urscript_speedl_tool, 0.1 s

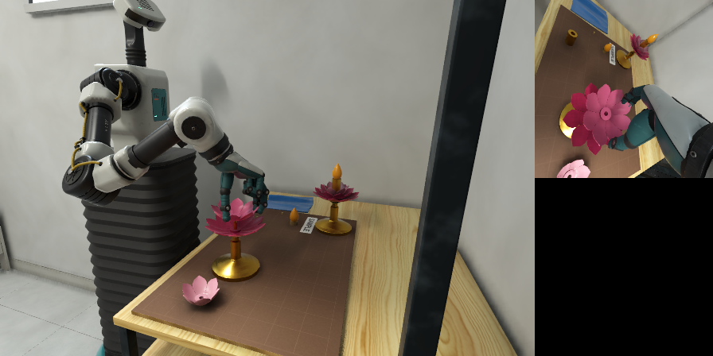R -48 242 619, 10 98 -17, 75 4 66, 71, tips 15 0 125, 24 87 125, 6 85 125, -10 43 56, -22 42 51. Base. Camera 407, 0 26 97, 100 -1 0

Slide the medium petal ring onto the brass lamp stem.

speedl(in_tool([0.004, 0.003, 0.009, 0.00, 0.00, 0.00]), a=5)
rq_move(106)
set_thumb([0.000, 0.000, 0.000])
set_index([0.000, 0.000, 0.000])
set_middle([0.000, 0.000, 0.000])
set_ring([0.000, 0.000, 0.000])
set_little([0.000, 0.000, 0.000])
set_base([0.000, 0.000, 0.00])
